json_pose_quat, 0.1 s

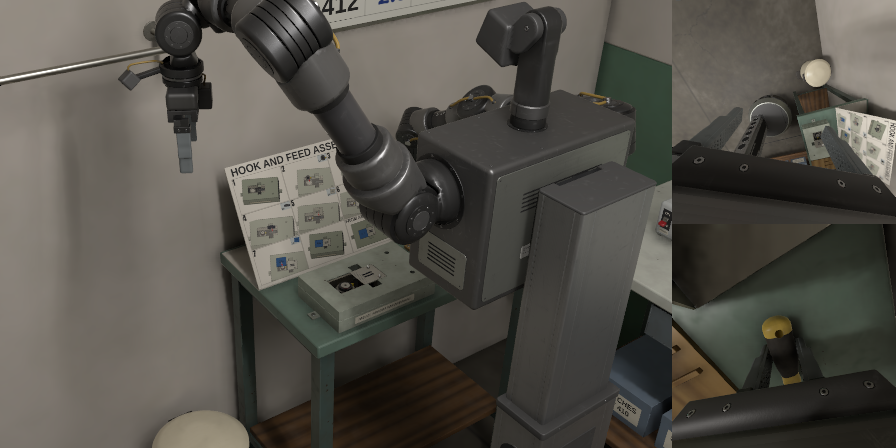R 657 -295 6, 0 0 -100, 96 -28 0, 33. L 344 495 548, 0 0 -100, 86 -51 0, 110. Base. Camera -824 1043 1169, 69 -51 -52, -58 -81 2
{"right": {"position": [0.657, -0.295, 0.006], "rotation": [0.001, -0.799, -0.602, 0.000], "gripper": 0.033}, "left": {"position": [0.344, 0.495, 0.548], "rotation": [0.001, -0.868, -0.497, 0.002], "gripper": 0.110}, "base": [0.000, 0.000, 0.000]}

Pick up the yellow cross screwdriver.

{"right": {"position": [0.657, -0.295, 0.010], "gripper": 0.000}}
